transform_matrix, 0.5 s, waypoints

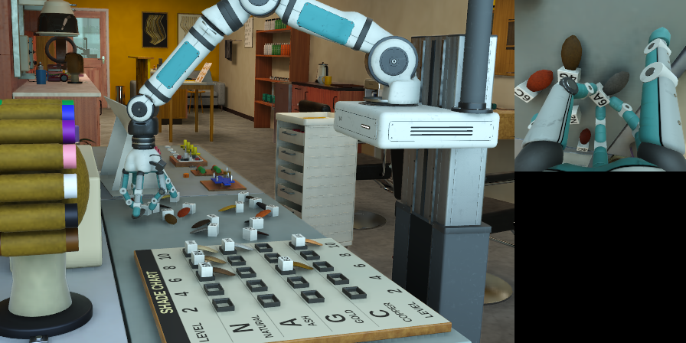R 654 -166 41, 0 0 -100, 87 -50 0, 29, tips 0 -21 146, 100 -32 140, 13 18 146, -13 19 146, -105 -34 136. Base. Camera 684 1479 433, -19 -96 -18, -98 19 2
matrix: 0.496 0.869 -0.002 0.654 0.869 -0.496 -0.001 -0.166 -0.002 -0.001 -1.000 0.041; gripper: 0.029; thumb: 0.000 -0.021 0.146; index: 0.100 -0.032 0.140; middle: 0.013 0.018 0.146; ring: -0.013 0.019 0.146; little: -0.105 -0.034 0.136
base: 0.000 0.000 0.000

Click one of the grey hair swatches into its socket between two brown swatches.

matrix: 0.200 0.980 0.001 0.628 0.980 -0.200 -0.003 -0.093 -0.002 0.002 -1.000 0.084; gripper: 0.014; thumb: 0.000 -0.002 0.134; index: 0.100 -0.033 0.140; middle: 0.003 0.004 0.137; ring: -0.003 0.004 0.137; little: -0.092 -0.030 0.144
